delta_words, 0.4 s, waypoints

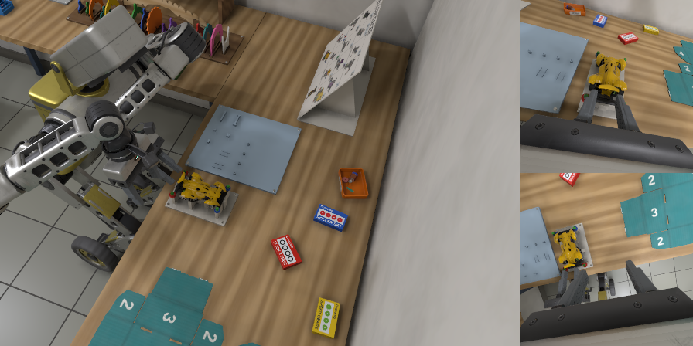R -216 812 527, 23 97 -8, -34 0 -94, 68. L -186 945 656, 75 60 -27, -34 0 -94, 33. Base. Camera 1034, 4 82 58, 100 -5 0

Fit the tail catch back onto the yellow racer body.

R right 0 L right 53 up 53 away 23 tipaway 5 tipleft 14 B500500500
